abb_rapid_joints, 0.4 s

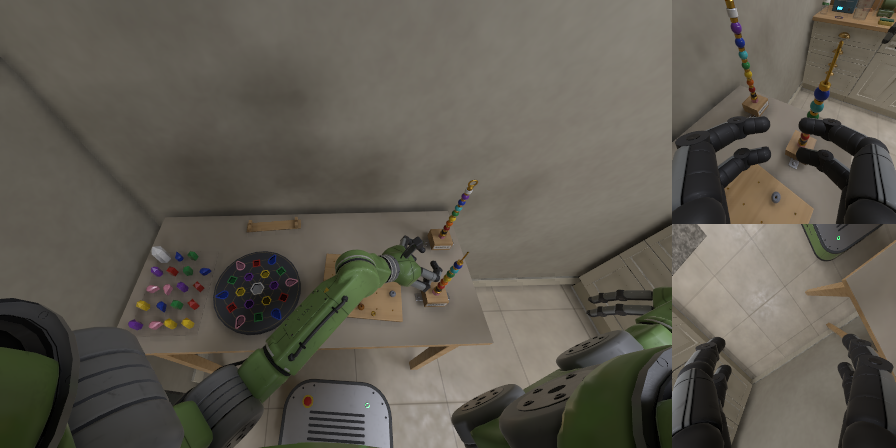R joints 63 5 79 23 128 137 6, 300 -633 220, 0 0 -100, 51 86 0, 126, tips 18 -74 147, 18 74 147, -18 74 147, -18 -74 147. L joints -42 -36 69 69 35 -56 82, 437 -206 208, 44 -73 -53, -86 -52 0, 27, tips 18 22 131, 18 -22 130, -18 -21 131, -18 21 131. Torso joints 779. Base. Camera 104 2 816, 58 4 -81, 6 -100 0
T_ROB_R: MoveAbsJ [63.2,4.6,79.4,23.3,128.4,136.7,6.0], vmax, fine, tool0;
T_ROB_R: g_MoveTo 126.1;
T_ROB_R: Set_thumb [18.4,-73.8,146.7];
T_ROB_R: Set_index [18.4,73.7,146.7];
T_ROB_R: Set_middle [-18.4,73.7,146.7];
T_ROB_R: Set_ring [-18.4,-73.7,146.7];
T_ROB_L: MoveAbsJ [-41.8,-35.7,69.3,69.4,34.7,-55.7,82.2], vmax, fine, tool0;
T_ROB_L: g_MoveTo 27.4;
T_ROB_L: Set_thumb [18.2,21.7,130.7];
T_ROB_L: Set_index [18.4,-21.7,130.4];
T_ROB_L: Set_middle [-18.4,-21.4,130.7];
T_ROB_L: Set_ring [-18.4,21.5,130.7];
Set_torso [778.9];
Set_base [0.0,0.0,0.0];

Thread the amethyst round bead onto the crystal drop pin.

T_ROB_R: MoveAbsJ [63.2,4.6,79.4,23.3,128.3,136.8,6.0], vmax, fine, tool0;
T_ROB_L: MoveAbsJ [-26.3,-27.9,59.4,63.4,59.2,-61.1,53.9], vmax, fine, tool0;
T_ROB_L: g_MoveTo 27.1;
T_ROB_L: Set_thumb [18.2,21.7,131.6];
T_ROB_L: Set_index [18.4,-21.3,130.2];
T_ROB_L: Set_middle [-18.4,-21.5,130.7];
T_ROB_L: Set_ring [-18.4,21.6,130.7];
